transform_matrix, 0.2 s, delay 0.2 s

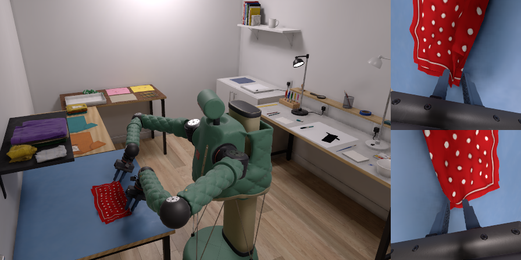R 604 -250 26, 50 0 -87, 87 0 50, 26. L 603 60 25, 50 0 -87, -87 0 -50, 26. Base. Camera 838 1439 1065, -38 -84 -40, -91 41 0
right matrix: 0.000 0.866 0.500 0.604 1.000 0.000 0.001 -0.250 0.001 0.500 -0.866 0.026; gripper: 0.026
left matrix: 0.000 -0.867 0.498 0.603 -1.000 -0.002 -0.004 0.060 0.005 -0.498 -0.867 0.025; gripper: 0.026
base: 0.000 0.000 0.000

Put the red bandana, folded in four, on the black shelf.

right matrix: 0.000 0.874 0.486 0.601 1.000 0.001 -0.001 -0.249 -0.001 0.486 -0.874 0.028
left matrix: 0.000 -0.875 0.485 0.599 -1.000 -0.001 -0.003 0.059 0.003 -0.485 -0.875 0.026
